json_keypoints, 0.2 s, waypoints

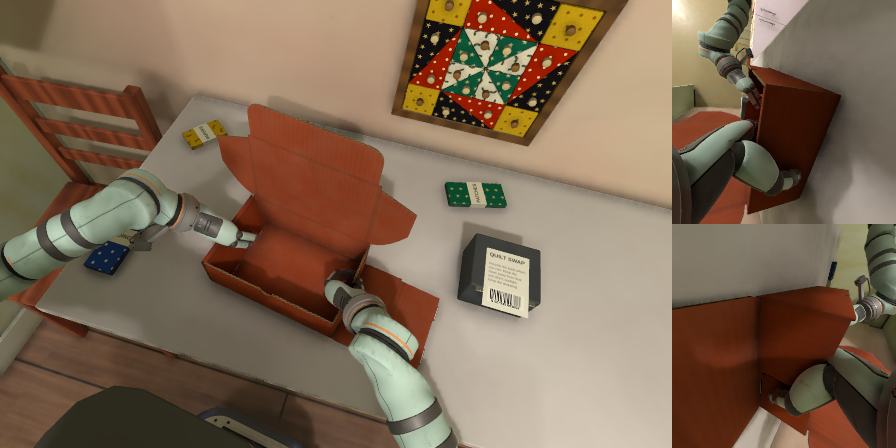R 478 -119 29, 78 -8 -62, 3 99 -10, 0, tips 13 31 104, 18 40 105, 3 40 104. L 475 114 31, 54 -4 -84, 4 100 -2, 18, tips 13 -27 103, 18 -59 105, 3 -57 105. Base. Camera 189 -165 659, 52 16 -84, 39 -92 6
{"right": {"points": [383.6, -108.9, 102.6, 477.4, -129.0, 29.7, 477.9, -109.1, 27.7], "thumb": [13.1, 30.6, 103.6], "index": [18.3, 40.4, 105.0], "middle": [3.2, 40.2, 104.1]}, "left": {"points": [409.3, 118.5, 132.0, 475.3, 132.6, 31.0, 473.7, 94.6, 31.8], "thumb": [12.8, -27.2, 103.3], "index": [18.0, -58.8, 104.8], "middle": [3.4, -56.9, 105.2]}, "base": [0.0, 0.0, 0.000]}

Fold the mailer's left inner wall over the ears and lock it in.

{"right": {"points": [383.4, -109.3, 99.0, 478.3, -129.6, 27.6, 478.9, -109.7, 25.5], "thumb": [15.6, 58.6, 89.6], "index": [14.9, 22.4, 95.6], "middle": [3.9, 35.0, 101.0]}, "left": {"points": [410.1, 121.6, 131.6, 475.7, 127.8, 30.7, 474.8, 106.3, 31.1], "thumb": [15.6, -49.0, 94.4], "index": [17.6, -43.0, 99.9], "middle": [4.3, -45.0, 100.3]}, "base": [0.1, 0.0, 0.000]}
